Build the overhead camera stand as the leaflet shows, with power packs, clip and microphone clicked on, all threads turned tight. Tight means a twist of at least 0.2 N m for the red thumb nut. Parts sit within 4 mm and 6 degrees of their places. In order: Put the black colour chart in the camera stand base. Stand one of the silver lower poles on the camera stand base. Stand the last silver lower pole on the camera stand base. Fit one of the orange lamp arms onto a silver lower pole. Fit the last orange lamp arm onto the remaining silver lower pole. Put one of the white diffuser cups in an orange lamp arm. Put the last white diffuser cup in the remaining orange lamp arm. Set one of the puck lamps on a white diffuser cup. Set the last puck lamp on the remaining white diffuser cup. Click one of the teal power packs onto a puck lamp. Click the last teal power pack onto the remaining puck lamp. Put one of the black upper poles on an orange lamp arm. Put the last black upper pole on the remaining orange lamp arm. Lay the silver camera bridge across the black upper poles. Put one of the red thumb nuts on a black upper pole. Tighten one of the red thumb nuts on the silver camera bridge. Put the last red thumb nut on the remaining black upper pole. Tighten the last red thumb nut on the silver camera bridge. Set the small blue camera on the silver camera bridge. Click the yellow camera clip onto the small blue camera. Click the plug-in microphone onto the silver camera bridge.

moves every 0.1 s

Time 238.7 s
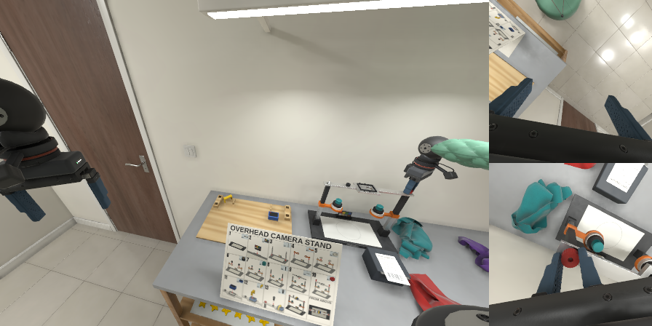C530 R685622392502600499406502466025e689539268 L407569313500600500404500471110e309539237

R499498499501555500500
R499498498501555499500
R499498498501555499500
R500497498501555500500e500506505
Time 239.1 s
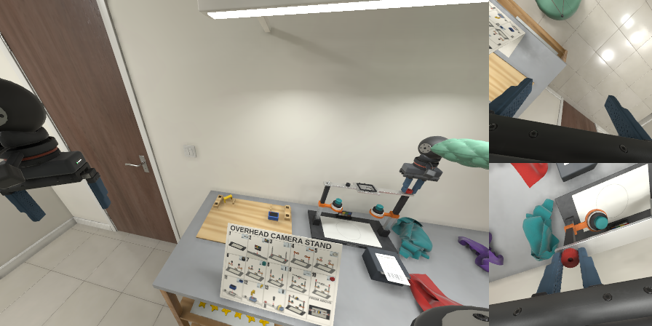C530 R685622392502600499410502544025e688538269 L407569313500600500404500471110e309539237

R500497498501555500500
R499497498501555499500
R499498498501554499500
R499498498501555499500
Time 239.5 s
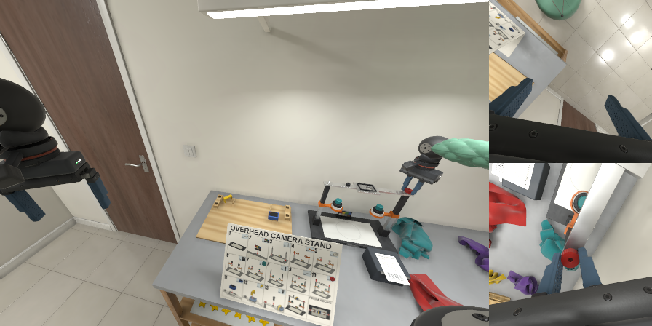C530 R685622392502600499469502595025e688537269 L407569313500600500404500471110e309539237

R499497498501554499500
R499497498501555499500
R499497498501555500500e500506506
R499497498501555500500
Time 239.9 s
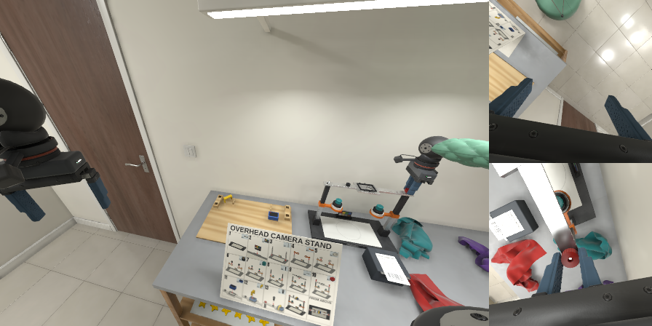C530 R685622392502600499547500588025e688536269 L407569313500600500404500471110e309539237

R499497498501555499500
R499497498501550499500
R499497498501532500500
R499497499500512500500
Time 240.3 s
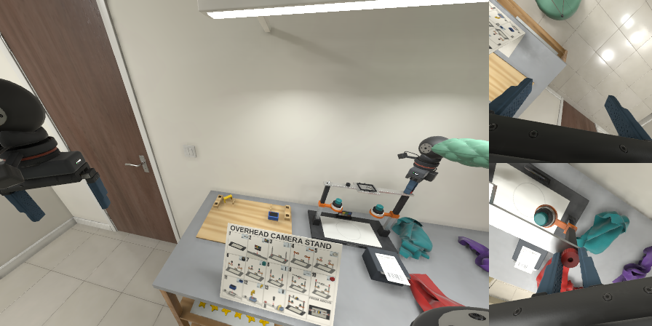C530 R685622392502600499588498548025e688535269 L407569313500600500404500471110e309539237

hold
hold
R499497498500500500511
hold
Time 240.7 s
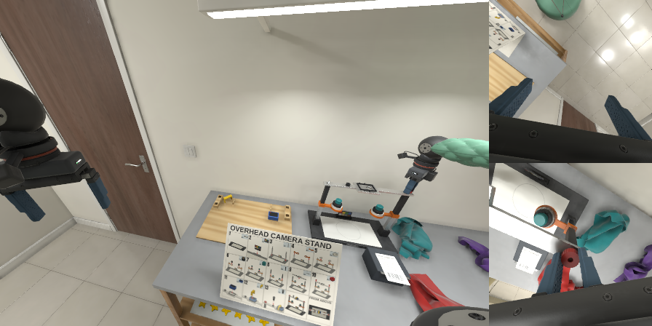C530 R685622392502600499588498547025e688536269 L407569313500600500404500471110e309539237

hold
hold
R499498498500496500500
R500499499500477501500
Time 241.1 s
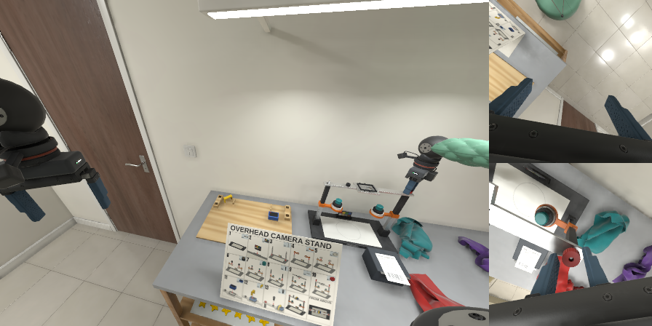C530 R685621392502600499585499552036e688536269 L407569313500600500404500471110e309539237

R500499499499458501500
R500498499499448500500
R499498498499446500500e501510503
R499498498499446501500
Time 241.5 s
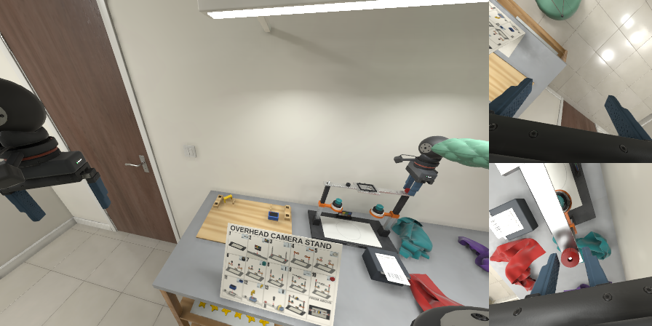C530 R685622392502600499526500596036e688537269 L407569313500600500404500471110e309539237

R499498498499446501500
R499498498499446500500
R499498498499446500500
R499498499499446501500
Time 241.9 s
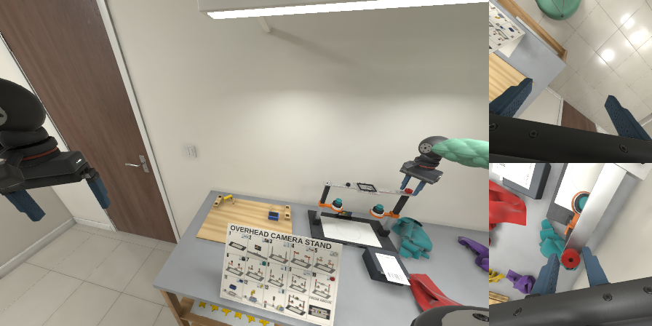C530 R685621392502600499450502586036e688537269 L407569313500600500404500471110e309539237

R500498499499446501500
R499498498499446500500
R499498498499447500500
R499498498499446500500
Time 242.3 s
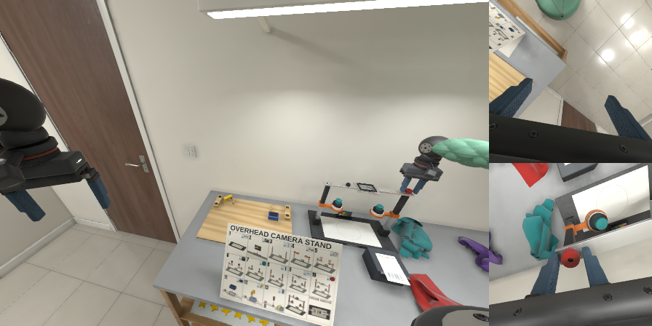C530 R685621392502600499403502525036e688538269 L407569313500600500404500471110e309539237

R500498498499446500500e501511504
R499498498499445501500
R499498499499447501500
R499498499499445500500
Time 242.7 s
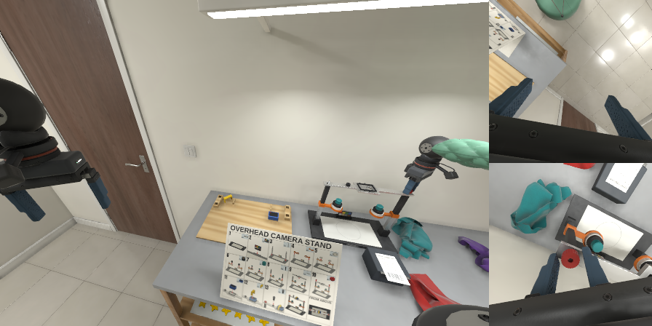C530 R685622392502600499414501449036e689539268 L407569313500600500404500471110e309539237

R499498499499445500500
R499498499499445500500
R499498499499445500500
R499498498499445500500
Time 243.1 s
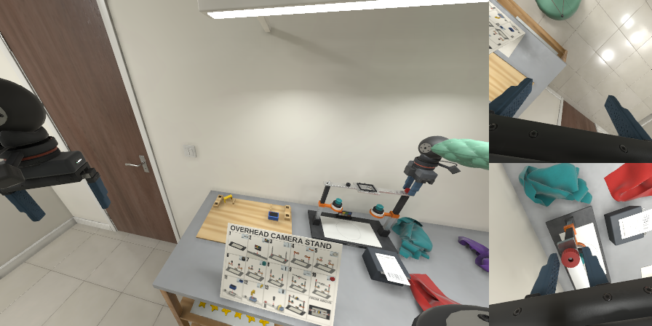C530 R685621392502600499478499402036e689539268 L407569313500600500404500471110e309539237

R499498498499446501500
R500498498499446501500
R500498499499446500500
R499498499499445500500e500508506
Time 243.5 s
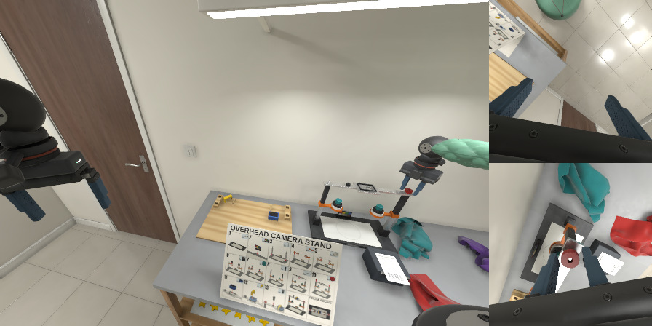C530 R685622392502600499553498415036e689539268 L407569313500600500404500471110e309539237

R499498499499449501500
R499498498500467501500
R499497498500488500500
hold
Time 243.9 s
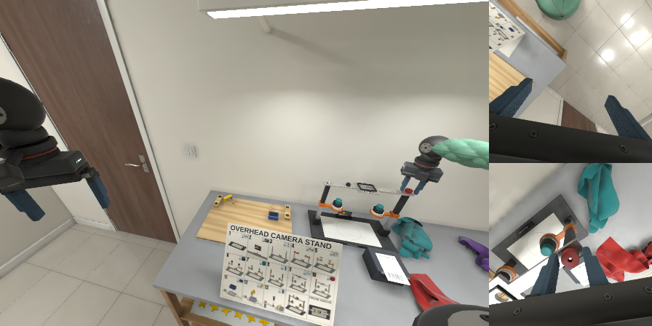C530 R685621392502600499582498443036e689540268 L407568313500600500404500471110e309539237

R499498499500500500464
hold
hold
hold
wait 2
